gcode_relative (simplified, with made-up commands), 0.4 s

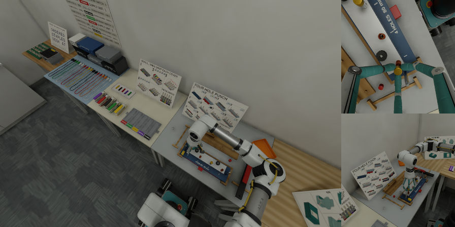R 423 81 105, 0 0 -100, -49 87 0, 13, tips 0 -13 199, 10 7 199, -12 7 199. Base. Camera 94 33 1043, 45 29 -85, 54 -84 0

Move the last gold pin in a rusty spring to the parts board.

G91 G1 X28.3 Y6.1 Z34.4 A0.0 B0.0 C0.0 S0.2
M100 (thumb) 0.0 -1.0 0.2
M100 (index) 0.4 1.0 -0.6
